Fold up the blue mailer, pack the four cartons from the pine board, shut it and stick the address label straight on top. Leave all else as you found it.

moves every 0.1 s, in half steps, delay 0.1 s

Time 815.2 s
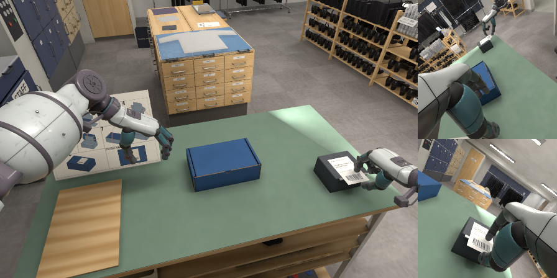C540 R612656386491591540485459590017t521532653i523584655m509554593e726584299 L450631389500600500403499476072t522488653i530395655m505395654e404578278

R498510506513502506500
R499502507516502505500t500505500i500496500
R499500507516502505500i500496500
R498502509516504505500t500504499i500497499m500500499
R498500509513504506500t500501500i500500501m499500500
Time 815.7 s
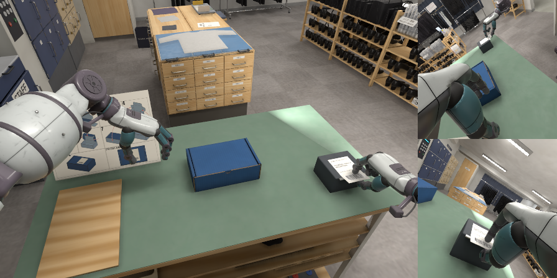C540 R612658388488585551489448585007t521539653i523578655m509554593e725588299 L450631389500600500403500476072t522488653i530395655m505395654e404578278

R497496507499504502500t500504500i500498501m500500501
R497490510486504499500i500497500m500500501
R497486510477506497500t500505500i501493500
R497488507476506498500t500502499i501495499m500500499
R497488503484508500500t500507498i501491498m500500497
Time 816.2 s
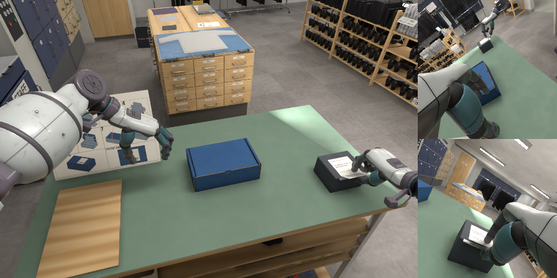C540 R611656390490589545493455589000t522544653i524574655m508554593e724589301 L450631389500600500403499476072t522488653i530395655m505395654e404578278

R499490502493508502500t500502500i500498500m500500499
R500492500496510502500t500502501i500498501m500500501
R502494501497508503500t500501501i500498501e494498511
R502496501499506502500t500503500i501495500m500500501
R500496503i501496499
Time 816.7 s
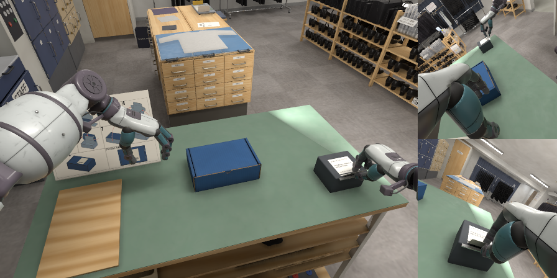C540 R611654390490591540500460592000t522548653i525568655m508554593e722590303 L450631389500600500403499476072t522488653i530395655m505395654e404578278

R498486506t501509497i502491497m500500497
R496472512t501515495i502485494m500499496
R495460519i502485494
R493454525t501515495m500500496
R492452529i503485494m500500496
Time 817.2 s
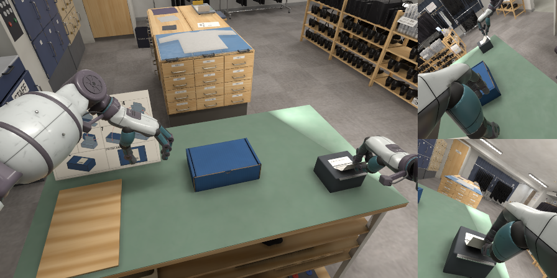C540 R610647393491591540501460592000t521550653i525566655m508553589e722589305 L450631389500600500403499476072t522488653i530395655m505395654e404578278

R493452531m500500496
R495448529m500500496
R495444525t501509497i501490497m500500496
R496436517t501506498i500494498m500500496
R497436510m500500496
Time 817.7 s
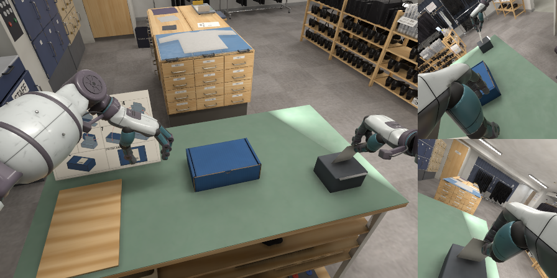C540 R609634401491591539501460592000t521550653i525565655m508554583e721587308 L450631389500600500403499476072t522488653i530395655m505395654e404578278

R497458503m500501497
hold
R500500500m500502499
hold
L500500500
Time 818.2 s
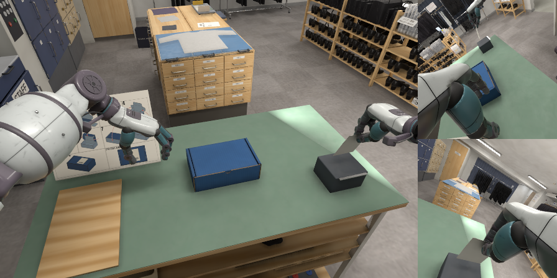C540 R608626401491591540501460592000t521550653i525566655m508556579e720585309 L450631389500600500403500476072t522488653i530395655m505395654e404578278

hold
R480500509e487506523
R443498529497500500500
R414496546496500499500i501492497
R402498552494500498500
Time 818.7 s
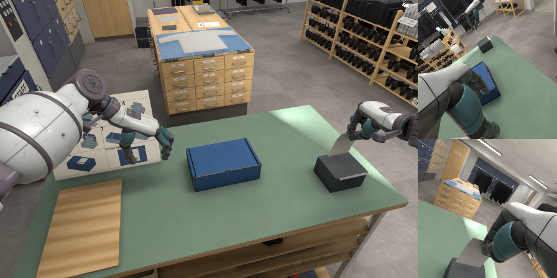C540 R601626405491592539501461592000t521550653i525566655m508556579e717587315 L450630388499600500403499476072t522488653i530395655m505395654e404578278

R401498549496500499500i501493498
R404494549496500499500e408536585
R407494545t501508497i501491497e406526581
R405494544498500499500t502510497i502490496e404522574
R404498543496500499500t502512496i502488495e402524567
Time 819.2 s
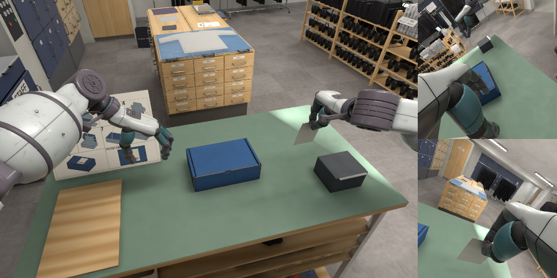C540 R576625418492594534501466594000t521550653i525565655m508556579e693599339 L450631389499600500403499476072t522488653i530395655m505395654e404578278

R402496544496500499500t502514495i502487495e400516563
R400500538496500499500t502515494i503485494e399514558
R398500531t502516494i503484494e399512552
R399500523498500499500e398508546
R397502517496500499500e398506541
